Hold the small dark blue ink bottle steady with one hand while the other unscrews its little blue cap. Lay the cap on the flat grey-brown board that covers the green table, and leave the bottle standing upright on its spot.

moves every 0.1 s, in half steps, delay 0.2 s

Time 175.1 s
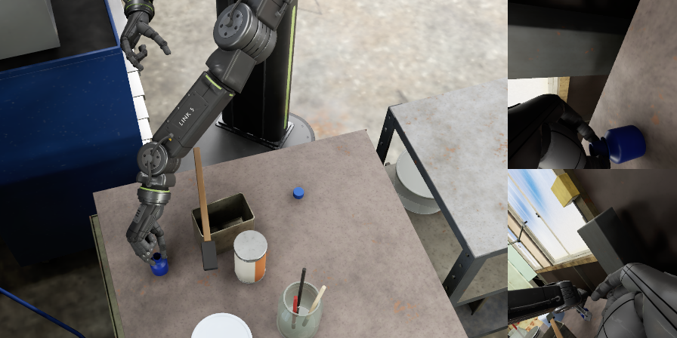C556 R449753489564524427425500434038t513505605i513574605m505537562r491533555l482533550e423754609 L454799397543573446580497559006t512474605i513449605m506462555r491464548l481465543e498722476

Lm500500499
Lr500500499
hold
L504498502
hold
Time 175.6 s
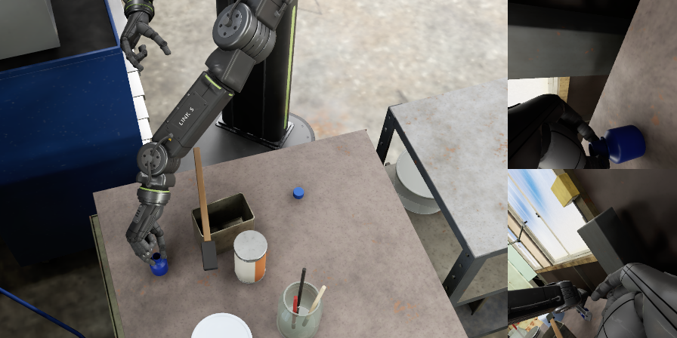C556 R449753489564524427425500434038t513505605i513574605m505537562r491533555l482533550e423754609 L454799397543573446580497559005t512474605i513449605m506462554r491464548l481465543e498722476

Lt501495499i501505499
Lt500499500i500501500
Lt500501500i500499500
Lt500502500i500499500
Lt500502500i500498500
Lt500503500i500497500
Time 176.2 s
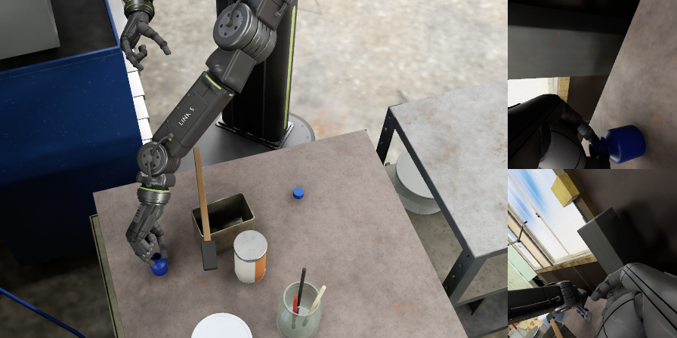C556 R449753489564524427425500434038t513505605i513574605m505537562r491533555l482533550e423754609 L454799397543573446580497559007t512475605i513448606m506462554r491464547l481465543e498722476

Lt500507500i500492500m500501502r500501502l500501502
Lt501511500i500489500m500501504r500502505
Lm500501506r500501505l501502503
Li500494500m500500505r500500503l501501503
Lm499500505r500500502
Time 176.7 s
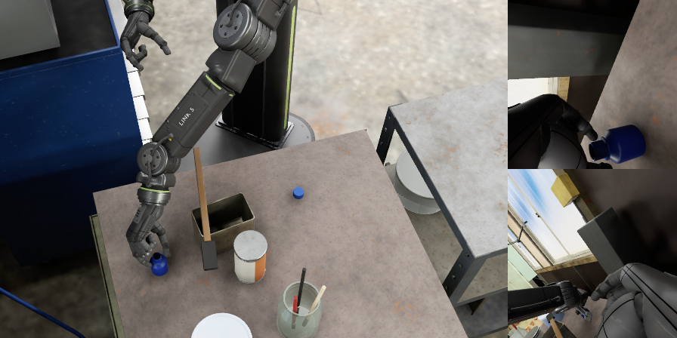C556 R449753489564524427425500434038t513505605i513574605m505537562r491533555l482533550e423754609 L454799397543573446580497559017t512482605i513440606m506463555r492465549l481466545e498722476

Lr500500502
Ll500500501
Lr500500502l500500501
L502494504t500503500i500497500l500500501
L498486510l500500501
L491472518l500500501
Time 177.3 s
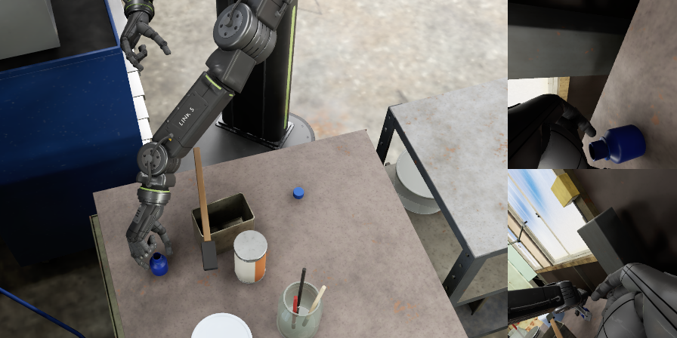C556 R449753489564524427425500434038t513505605i513574605m505537562r491533555l482533550e423754609 L454799397543573446580497559026t513488605i513434606m505463562r492466554l482467548e498722476

L483454527
L475434537l501500501
L468414547
L464402553e521428463
L462398553e509428470
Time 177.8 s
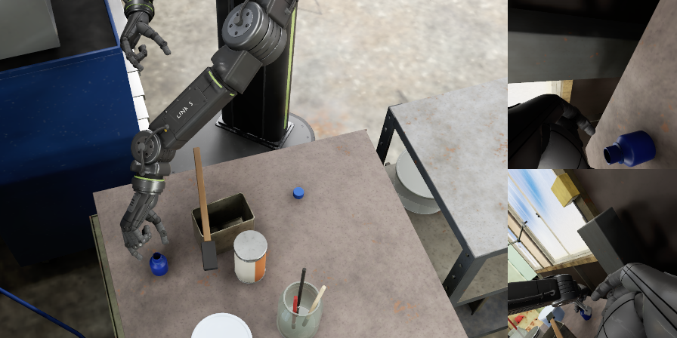C556 R449753489565524427425500434038t513505605i513574605m505537562r491533555l482533550e423754609 L451792401542573446580497559030t513490605i513431606m505463562r492466555l482467550e503715470

L466406547
L475424537
L483446527
L491468516
hold
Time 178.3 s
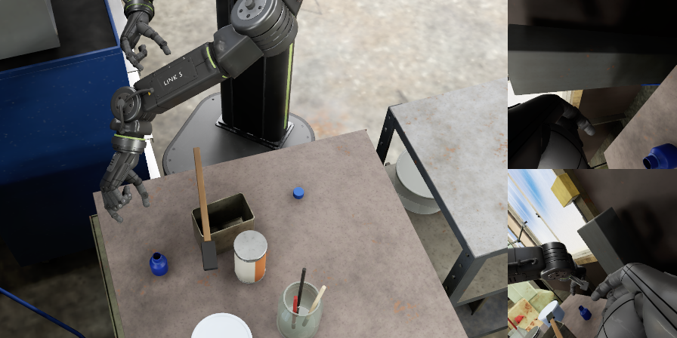C556 R449753489565524427425500434038t513505605i513574605m505537562r491533555l482533550e423754609 L443774410542573446581498559030t513490605i513431606m505463562r492466555l482467550e507701463

hold
hold
hold
hold
hold
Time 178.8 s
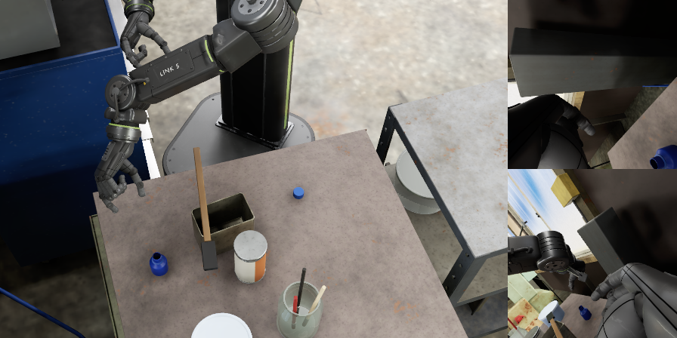C556 R449753489564524427425500434038t513505605i513574605m505537562r491533555l482533550e423754609 L441769413543573446580497559030t513490605i513431606m505463562r492466555l482467550e507699463

hold
hold
hold
hold
hold
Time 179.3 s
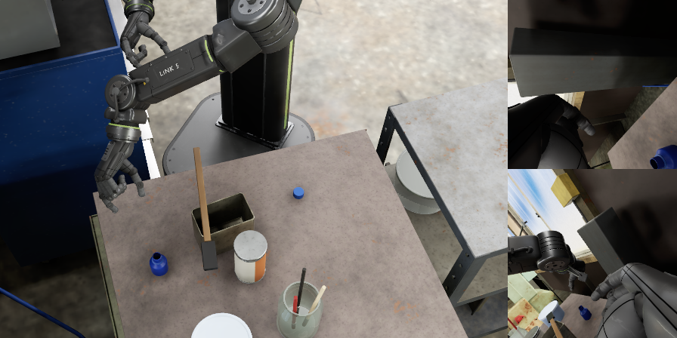C556 R449753489564524427425500434038t513505605i513574605m505537562r491533555l482533550e423754609 L441769413543573446580497559030t513490605i513431606m505463562r492466555l482467550e507699463

done
